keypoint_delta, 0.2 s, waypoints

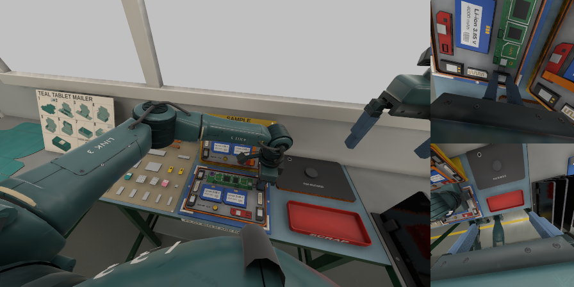R 324 208 214, 0 100 0, 98 0 -21, 110. L 160 483 311, -1 100 1, 20 0 98, 18. Base. Head 12 43. Camera 1266, 0 69 73, 100 0 0

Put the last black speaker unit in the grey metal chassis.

R500500500 L500493501497500494499500502 B499500500
